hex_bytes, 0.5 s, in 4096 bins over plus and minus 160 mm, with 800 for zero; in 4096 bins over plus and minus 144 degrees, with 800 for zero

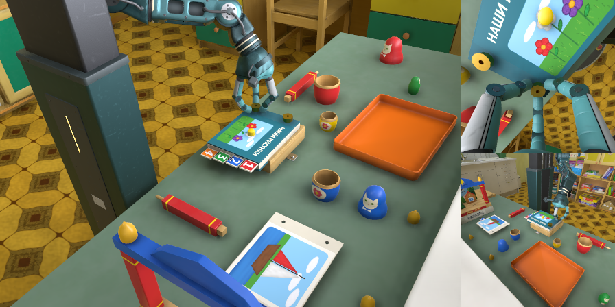R 22 596 934, -1 100 0, -83 -1 56, 25, tips 0 -21 152, 18 10 151, -18 10 151. Base. Camera 670, -5 63 78, 100 7 0

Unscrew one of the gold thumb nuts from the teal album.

7FE8017FF7FF801B3EC058007B480F83882080E7C782180F800800800
